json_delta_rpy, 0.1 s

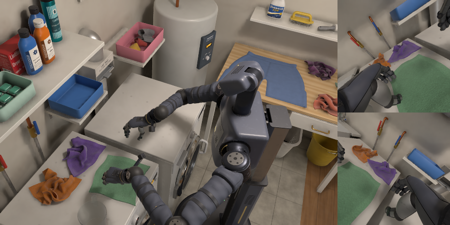R 526 -85 994, 16 9 -98, 98 -11 15, 45, tips 15 17 124, 21 77 125, 4 77 125, -13 78 122, -28 80 109. L 570 153 951, 5 -16 -99, -94 31 -10, 45, tips 15 -17 124, 21 -77 126, 4 -77 126, -13 -78 122, -28 -80 110. Base. Camera 334 937 2224, 1 -70 -71, -100 -8 6

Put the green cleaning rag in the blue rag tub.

{"right": {"position": {"x": 2.2, "y": 14.8, "z": -14.6}, "rotation": {"roll": 0.4, "pitch": 1.0, "yaw": 0.2}}, "left": {"position": {"x": -0.1, "y": 0.7, "z": -7.4}, "rotation": {"roll": 0.2, "pitch": 0.7, "yaw": 0.7}}}
